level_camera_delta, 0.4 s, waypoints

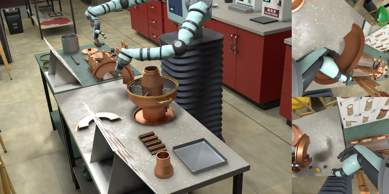R -320 647 2206, 68 41 -61, -46 88 9, 34, tips 12 16 104, 18 62 106, 4 62 105. L -223 742 1989, -14 16 98, 35 -91 20, 61, tips 13 -6 105, 18 -80 106, 4 -77 106. Base. Camera 1687, -3 44 90, 100 7 0

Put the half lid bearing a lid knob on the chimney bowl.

R510518473493508485501t500500500i500500500m500500500 L499487517518480495485t501481499i500518501m500507500 B500500500
